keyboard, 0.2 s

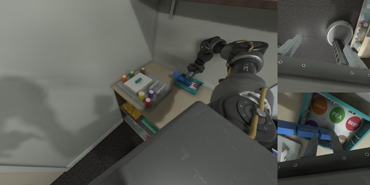R 445 533 627, -7 99 7, 99 8 -11, 32. L -467 265 -87, 0 100 0, 83 0 56, 110. Base. Head -34 50. Camera 633, 0 77 64, 100 0 0

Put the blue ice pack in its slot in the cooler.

R> a2 r1 w1 e7 j1
